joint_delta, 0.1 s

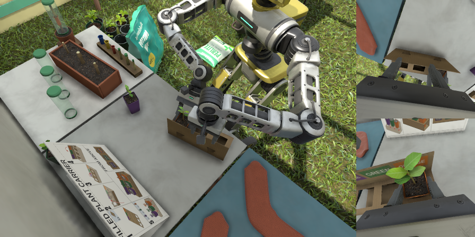R joints 80 3 -98 95 -146 65 76, 473 143 79, 62 37 -70, 51 -86 0, 55. L joints 83 51 -70 94 -93 105 72, 469 273 171, -1 0 -100, 51 -86 0, 70. Torso joints 350. Base. Camera 724 541 882, -25 -45 -86, -87 49 0

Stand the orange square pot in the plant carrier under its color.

R497501498499496498501496 B500500500
